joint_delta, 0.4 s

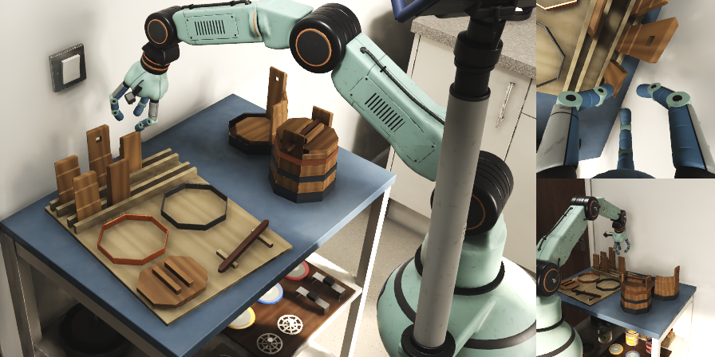R joints -9 46 58 6 50 14, 715 138 183, 32 14 -94, 94 -16 30, 38, tips 0 -27 147, 23 13 147, -23 14 146. Torso joints 303. Base. Camera -325 1044 1079, 47 -64 -61, -77 -63 7

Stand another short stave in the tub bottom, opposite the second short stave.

R503515511519475496501i500500500m500500500 B500500500
